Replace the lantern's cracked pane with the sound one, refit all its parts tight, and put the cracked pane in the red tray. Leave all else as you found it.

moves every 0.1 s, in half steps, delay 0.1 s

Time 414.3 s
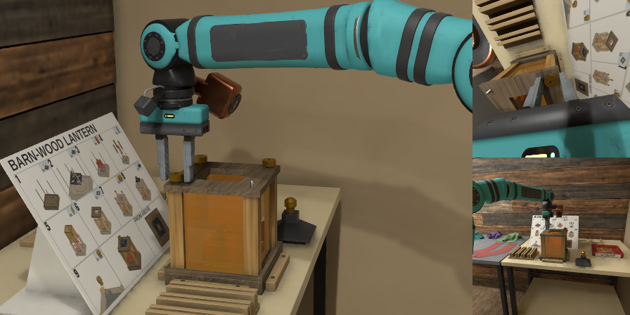C514 R477587537500600500402500518033

R500498498502356502500
R502498499500358502500
R503498499499358502500
R501498498500358500500
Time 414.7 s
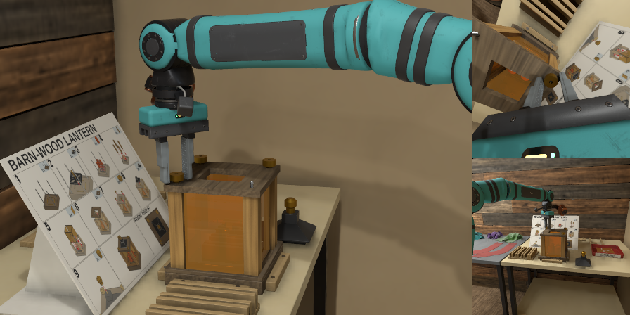C514 R476587537500600500427500432033

R502498499500358500500
R501496497501358502500
R501496497501358502500
R502496498500356502500
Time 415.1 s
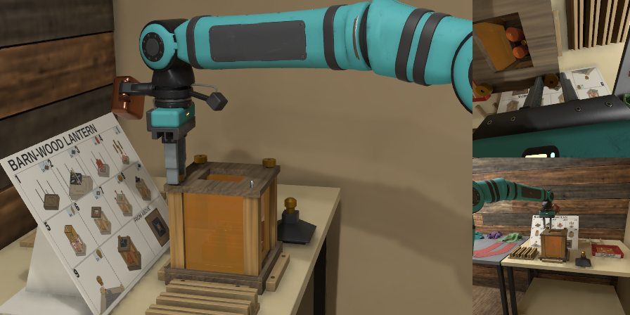C514 R476587537500600500500500400033

R502498498500356500500
R503498499500356500500
R501498498500358500500
R501498499500358500500
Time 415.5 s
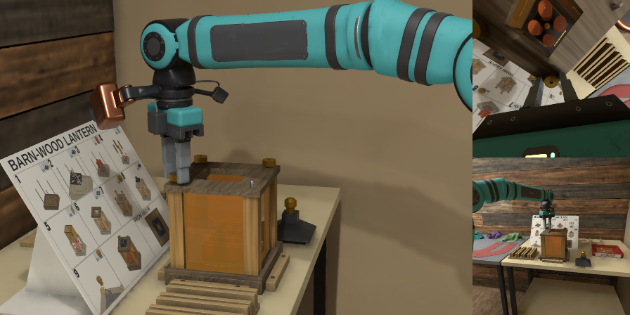C514 R477587537500600500567500425033

R502498499500358500500
R502498499500358500500
R502496498500364500500
R500496498500394498500
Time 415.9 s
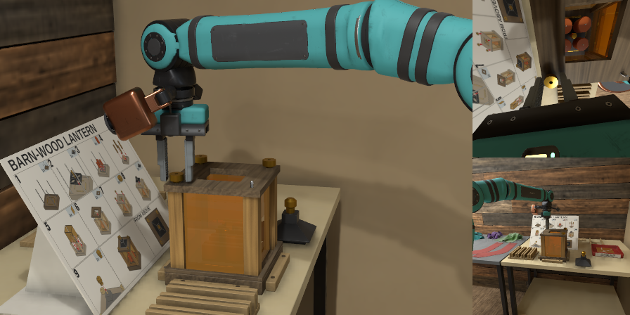C514 R477587537499600500600501508033

R500496498500432498480
R501498498501478498500
R501498498500516500500
R501498498500564500500
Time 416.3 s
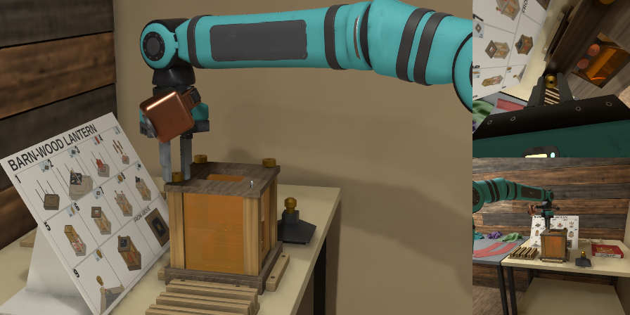C514 R476587537500600500590500544023

R501498498500604500500
R503498499500630500500
R502498498500640500500
R502498498500642500500
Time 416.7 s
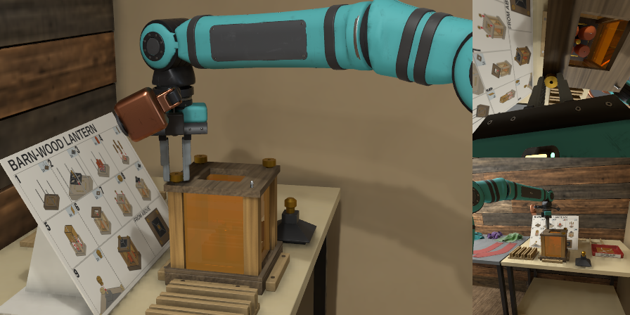C514 R476587537500600500600500498023

R502498498500644500500
R501498497500644500500
R502498499500644500500
R501498499500644500500
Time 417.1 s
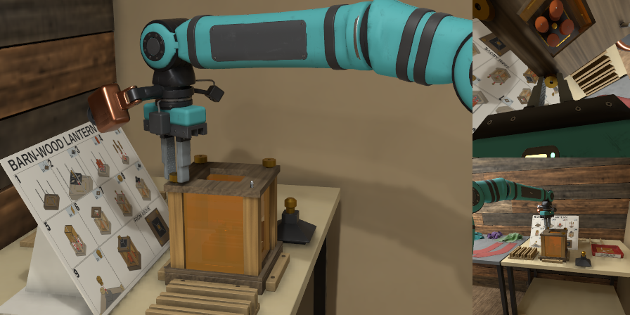C514 R477587537500600500559500419023

R501498498500644500500
R501498498500644500500
R500498498500644500500
R500498498500644500500
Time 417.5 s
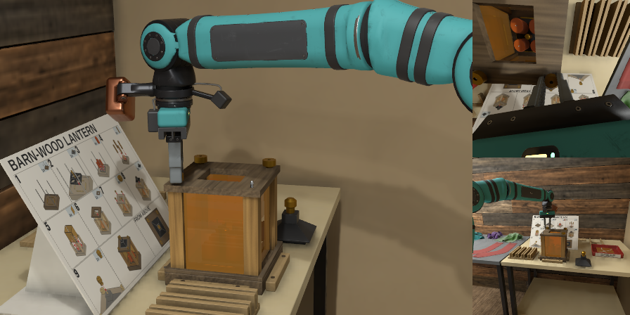C514 R477587537500600500480500402023

R502498499500644500500
R502498499500644500500
R501498499500644500500
R501498498500644500500
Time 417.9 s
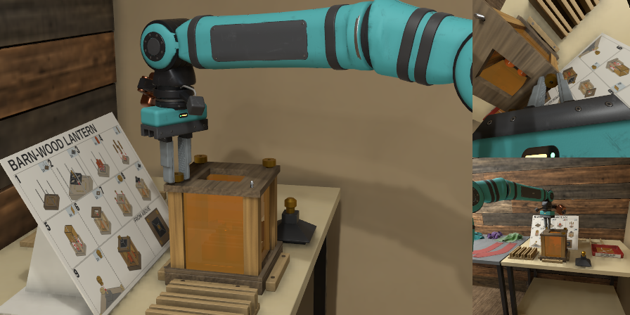C514 R477587536500600500414500449023

R501498498500644500500
R502498500500644500500
R502500500500644500500
R502500500500644500500
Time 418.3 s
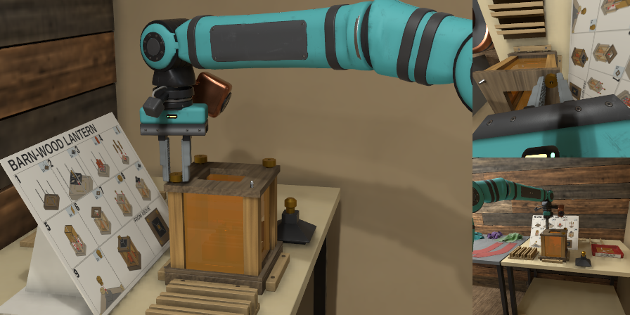C514 R476587536500600500404500529023

R502500499500644500500
R502500499498644501500
R501500499499644501500
R503500499499644502500
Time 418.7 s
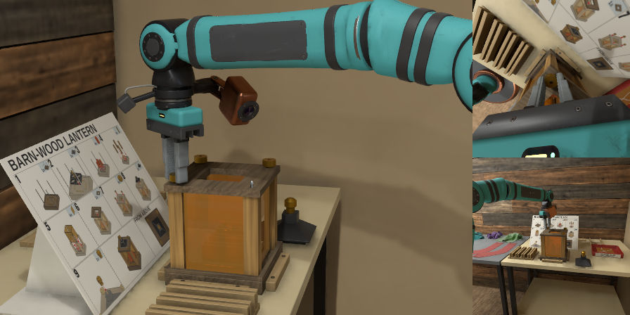C514 R476587537500600500448500585023

R503500499500636500500
R502500498500598500500
hold
hold
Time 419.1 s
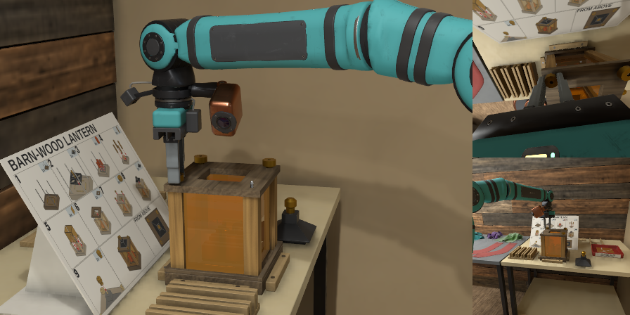C514 R476587537500600500525500597023

hold
hold
hold
R502500499500492500510
R502500499500480500500
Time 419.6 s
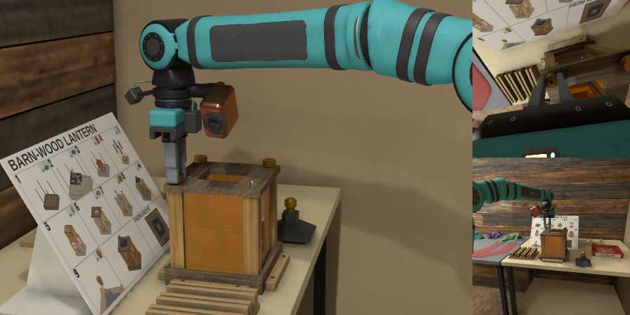C514 R476587537500600500529500596023

R502500499500442500500
R501496498500402500500
R502496498500372500500
R502496498500360500500
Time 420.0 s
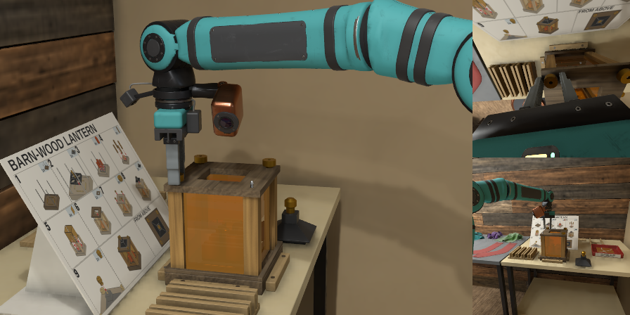C514 R476587537500600500503500600033

R502498498500358500500
R501498498500358500500
R502498497502358501500
R500498497501356501500
